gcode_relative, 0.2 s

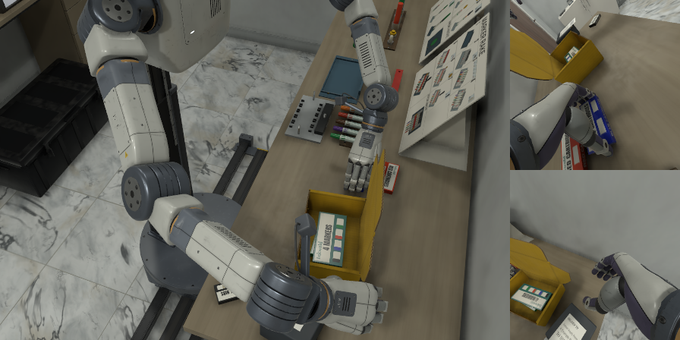R 662 -370 260, -16 51 -85, 95 31 0, 50, tips 15 15 124, 21 79 125, 4 79 125, -12 80 122, -27 82 109. L 516 111 14, 1 0 -100, -12 99 0, 96, tips 14 16 121, 21 -101 126, 4 -100 125, -13 -99 121, -27 -96 107. Base. Camera 720 -780 986, -34 58 -74, 86 51 0

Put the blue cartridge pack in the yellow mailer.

T1 G91 G1 X0.0 Y0.0 Z0.0 A0.0 B0.0 C0.0 S50.1
T2 G91 G1 X0.1 Y0.4 Z2.3 A0.0 B0.0 C0.0 S87.0
T2 M100 (thumb) 1.3 0.3 0.6
